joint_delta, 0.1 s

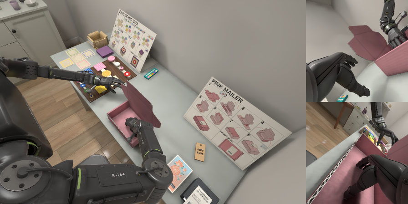R joints 53 31 -100 82 -88 27 130, 415 -41 13, 1 2 -100, 6 100 2, 73, tips 13 -5 105, 18 80 106, 4 82 105, -11 83 102, -23 81 89. L joints 17 44 -50 70 -4 41 44, 501 194 85, 46 -58 -67, -42 52 -74, 74, tips 13 4 104, 18 -83 105, 4 -83 106, -10 -83 102, -23 -82 89. Torso joints 862. Base. Camera 218 -381 858, 41 39 -82, 74 -67 5

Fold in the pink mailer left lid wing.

R492494502483511502483485t500517502i500494501m500497501r500500500l499502499 L492492500523499473492499t500500500m500500500r500500500l500499500 B500500500
